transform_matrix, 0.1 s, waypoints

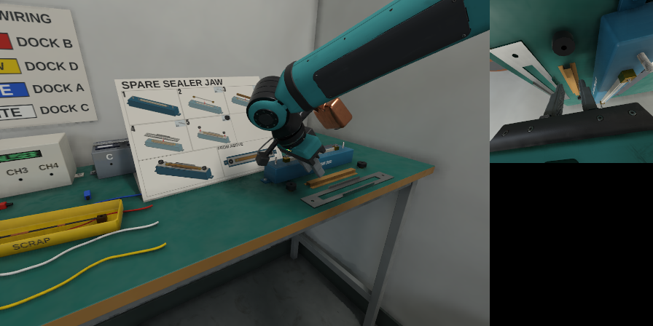R 562 8 45, -7 -63 -78, 99 -11 0, 28. Camera 230 461 278, 76 -54 -37, -58 -81 -1
matrix: 0.082 0.994 -0.068 0.562 0.771 -0.106 -0.628 0.008 -0.631 -0.001 -0.775 0.045; gripper: 0.028

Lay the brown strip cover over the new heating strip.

matrix: 0.082 0.994 -0.068 0.556 0.771 -0.106 -0.628 -0.037 -0.631 -0.001 -0.776 0.038
